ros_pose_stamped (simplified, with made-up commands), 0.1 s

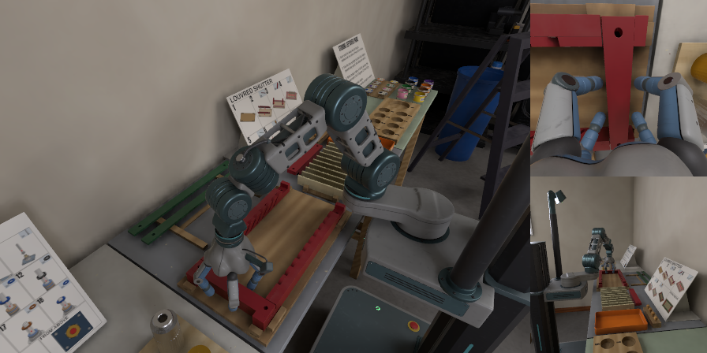R 391 439 43, 0 6 -100, 73 69 5, 76, tips 0 -48 157, 47 0 157, 0 48 157, -48 0 158. Base. Camera 84 774 696, 43 -68 -59, -84 -54 1
pose: {position: {x: 0.3913, y: 0.4388, z: 0.0433}, orientation: {x: -0.394, y: -0.918, z: -0.030, w: 0.011}}
gripper: {position: 0.0763}
thumb: {thumb_x: 0.0000, thumb_y: -0.0477, thumb_z: 0.1569}
index: {index_x: 0.0473, index_y: 0.0000, index_z: 0.1570}
middle: {middle_x: 0.0000, middle_y: 0.0476, middle_z: 0.1574}
ring: {ring_x: -0.0478, ring_y: 0.0000, ring_z: 0.1575}
base: {forward: 0.0000, left: 0.0000, turn_left: 0.000}

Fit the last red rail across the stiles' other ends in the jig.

pose: {position: {x: 0.3913, y: 0.4390, z: 0.0501}, orientation: {x: -0.394, y: -0.918, z: -0.030, w: 0.010}}
gripper: {position: 0.0762}
thumb: {thumb_x: 0.0000, thumb_y: -0.0476, thumb_z: 0.1567}
index: {index_x: 0.0475, index_y: 0.0000, index_z: 0.1569}
middle: {middle_x: 0.0000, middle_y: 0.0483, middle_z: 0.1568}
ring: {ring_x: -0.0485, ring_y: 0.0000, ring_z: 0.1570}
base: {forward: 0.0001, left: 0.0000, turn_left: -0.001}
